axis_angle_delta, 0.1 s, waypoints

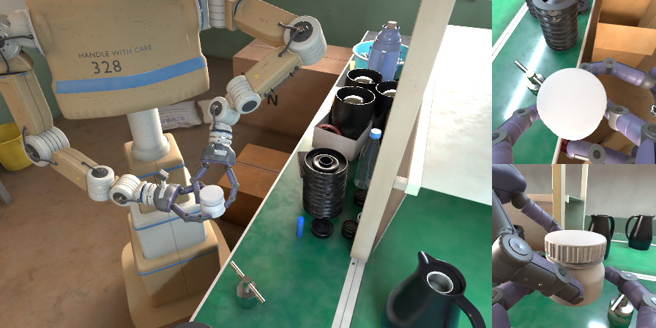R 397 95 210, 55 84 -5, 84 -55 0, 64, tips 0 -40 146, 0 40 146. L 396 102 221, 58 -39 -72, -56 -83 0, 58, tips 0 36 146, 0 -38 146. Camera 1020 -46 861, -72 28 -63, 38 93 -2

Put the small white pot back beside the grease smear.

right position: 0.0 0.0 0.0; rotation: -0.15 0.18 0.97 0.1; gripper: 7.6; thumb: 0.0 -0.8 0.0; index: 0.0 0.7 0.0
left position: 0.1 0.2 0.1; rotation: 0.03 -0.15 -0.99 0.2; gripper: 4.4; thumb: 0.0 -1.8 -0.4; index: 0.0 2.7 -0.6
